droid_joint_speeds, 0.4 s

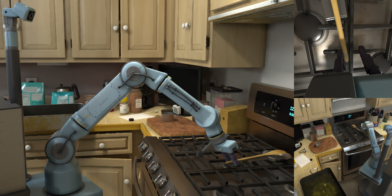R joints 32 40 -13 87 6 30 -44, 565 -425 964, 34 -32 -88, -29 -93 22, 36. Torso joints 497. Base. Camera -366 -1124 1390, 59 79 -16, 80 -60 0

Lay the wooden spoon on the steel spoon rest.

[-0.01, -0.01, -0.01, 0.00, -0.01, 0.01, 0.01, 0.50, 0.000, 0.000, 0.000, 0.000]
